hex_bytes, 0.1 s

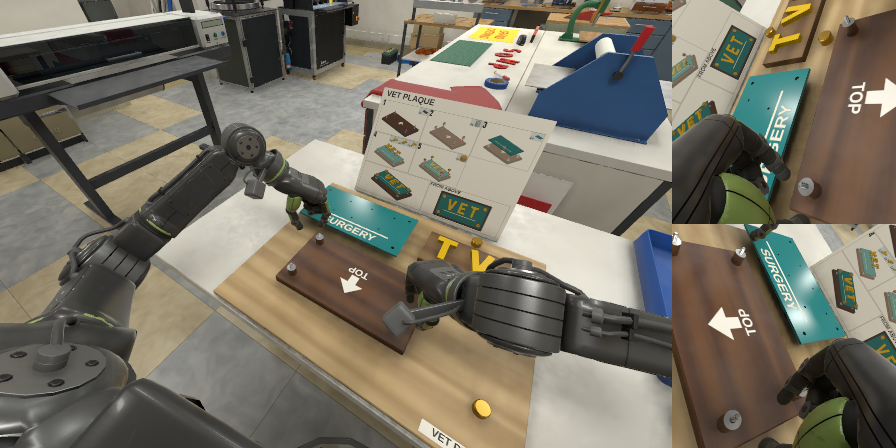R 134 423 227, 0 100 1, -15 -1 99, 18, tips 15 24 124, 16 70 126, 6 43 74, -10 40 66, -21 39 60. L -58 431 440, -1 100 -1, -99 -1 -17, 19, tips 15 -23 125, 15 -70 125, 6 -43 75, -10 -40 66, -22 -39 59. Base. Camera 530, 0 70 71, 100 0 0

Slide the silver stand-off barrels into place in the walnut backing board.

8467F785C800800800CF58008008008008008008008008008008008008008008007F47C983E7FE7FD818CE7800800800800800800800800800800800800800800800800800800
